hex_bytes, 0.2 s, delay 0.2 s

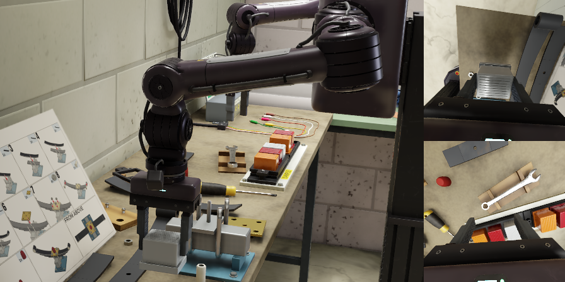R 94 442 2007, 1 100 0, 47 0 88, 79. L -60 482 1124, 0 100 0, -97 0 23, 62. Base. Camera 609, 1 25 97, 100 -5 0

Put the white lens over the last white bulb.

80280480280080080049173080071180C7F772E76A800800800
